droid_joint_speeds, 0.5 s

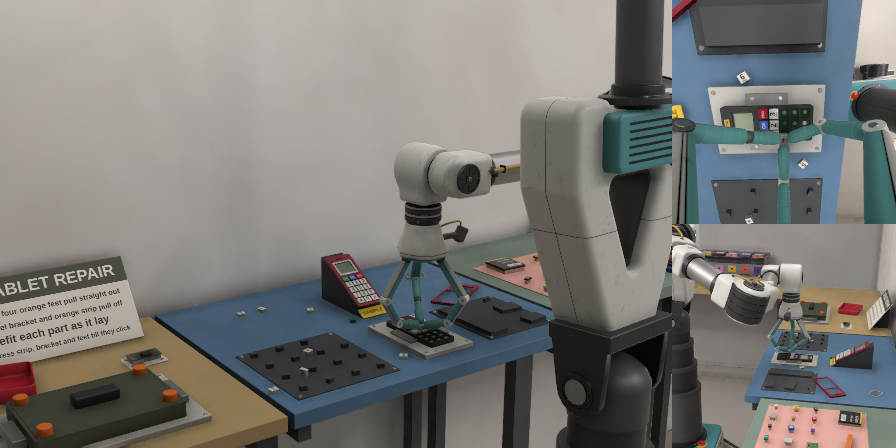R joints 73 41 -88 132 71 -91 -55, 430 -79 9, 0 1 -100, -82 58 0, 9, tips 0 -11 167, 11 6 168, -9 5 168. Torso joints 323. Base. Camera -651 942 608, 76 -59 -26, -62 -79 -1

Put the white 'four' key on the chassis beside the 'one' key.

[-0.01, -0.02, -0.02, -0.01, -0.03, -0.01, 0.03, 1.00, 0.000, 0.000, 0.000, 0.000, 0.000, 0.000, 0.000, 0.000, 0.000, 0.000, 0.000, 0.000, 0.000]
